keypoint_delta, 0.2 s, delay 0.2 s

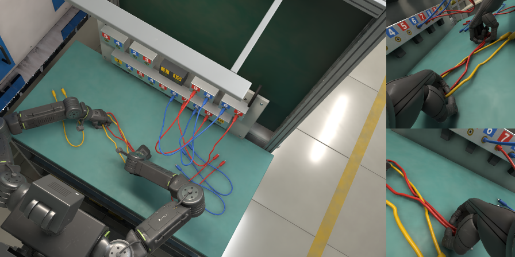R -27 1712 549, -28 96 4, 64 15 76, 2, tips 14 28 91, 15 48 91, 5 37 62, -8 33 56, -18 32 50. L -182 1711 670, 8 98 -20, -94 0 -35, 0, tips 15 -35 91, 15 -52 91, 5 -36 62, -8 -34 55, -18 -33 50. Base. Camera 1710, 12 92 37, 99 -13 0

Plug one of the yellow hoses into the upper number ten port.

R500504500501500502496499495t501512494i501490496m500500497r500500498l500500498 L500502501499499499499499499t500496500i500500501m500500500l501500500 B500500500
